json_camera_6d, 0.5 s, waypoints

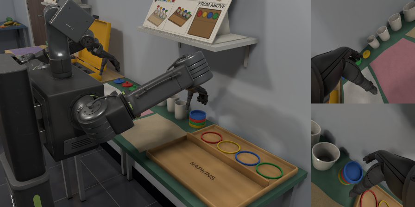R 175 7 1306, 1 91 41, 81 -24 53, 81, tips 13 -11 103, 20 89 104, 5 90 105, -8 34 55, -18 32 50. L -229 -160 1491, 0 91 41, -81 24 -53, 81, tips 13 10 103, 18 -89 104, 3 -90 105, -11 -90 102, -24 -88 86. Base. Camera 645, 0 -91 -41
{"right": {"position": [0.175, 0.007, 1.306], "rotation": [-0.587, -0.330, 0.740, 0.810, -0.245, 0.533], "gripper": 0.081, "thumb": [0.013, -0.011, 0.103], "index": [0.020, 0.089, 0.104], "middle": [0.005, 0.090, 0.105], "ring": [-0.008, 0.034, 0.055], "little": [-0.018, 0.032, 0.050]}, "left": {"position": [-0.229, -0.160, 1.491], "rotation": [0.580, 0.330, -0.745, -0.815, 0.238, -0.529], "gripper": 0.081, "thumb": [0.013, 0.010, 0.103], "index": [0.018, -0.089, 0.104], "middle": [0.003, -0.090, 0.105], "ring": [-0.011, -0.090, 0.102], "little": [-0.024, -0.088, 0.086]}, "base": [0.000, 0.000, 0.000]}

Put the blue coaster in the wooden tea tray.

{"right": {"position": [0.187, 0.026, 1.330], "rotation": [-0.580, -0.331, 0.745, 0.815, -0.240, 0.528], "gripper": 0.081, "thumb": [0.013, -0.010, 0.103], "index": [0.020, 0.089, 0.104], "middle": [0.005, 0.090, 0.105], "ring": [-0.008, 0.034, 0.055], "little": [-0.017, 0.032, 0.050]}, "left": {"position": [-0.229, -0.159, 1.491], "rotation": [0.580, 0.331, -0.744, -0.815, 0.238, -0.529], "gripper": 0.081, "thumb": [0.013, 0.010, 0.103], "index": [0.018, -0.089, 0.104], "middle": [0.003, -0.090, 0.105], "ring": [-0.011, -0.090, 0.102], "little": [-0.024, -0.088, 0.086]}, "base": [0.000, 0.000, -0.001]}
